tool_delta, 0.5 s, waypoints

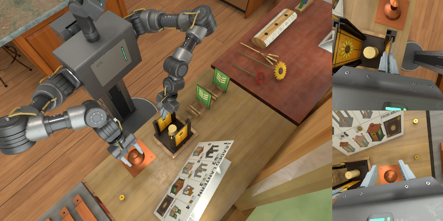R -210 898 253, 33 90 -29, -66 0 -75, 60. L -98 979 485, -31 90 -30, -70 -1 71, 4. Base. Camera 1142, -7 88 46, 100 8 0

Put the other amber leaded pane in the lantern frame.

R501500500 L499500502501501500520 B500500499
